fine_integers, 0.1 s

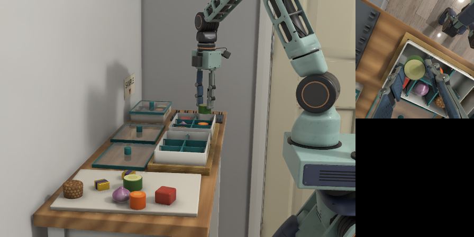R 346 -347 114, 0 2 -100, -66 75 1, 44. Base. Camera 333 1314 459, 6 -97 -24, -100 -7 1
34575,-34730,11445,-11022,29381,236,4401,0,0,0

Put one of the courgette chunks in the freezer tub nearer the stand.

34550,-35193,11205,-11019,29399,92,4120,0,2,0
